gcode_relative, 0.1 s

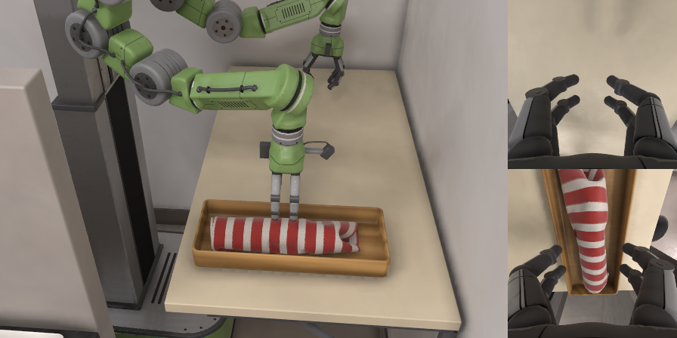R 414 -346 937, 0 0 -100, 4 -100 0, 89, tips 18 -52 146, 18 52 147, -18 52 147, -18 -52 147. L 475 231 909, -9 0 -100, 100 2 -9, 40, tips 18 28 146, 18 -28 147, -18 -28 147, -18 28 146. Base. Camera 462 -1196 1655, -11 79 -60, 99 12 -1

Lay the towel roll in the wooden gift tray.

T1 G91 G1 X0.0 Y0.0 Z0.0 A0.0 B0.0 C0.0 S89.7
T2 G91 G1 X0.0 Y0.0 Z0.0 A0.0 B0.0 C0.0 S40.4
